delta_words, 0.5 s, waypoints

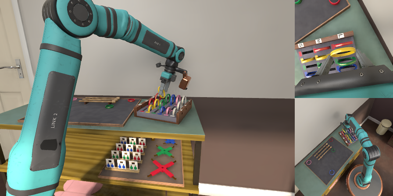R 88 219 931, -27 95 14, 46 0 89, 73. Camera 314, -1 27 96, 100 3 0

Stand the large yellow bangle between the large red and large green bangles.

R right 4 down 21 near 1 tipaway 1 tipleft 1 close 2
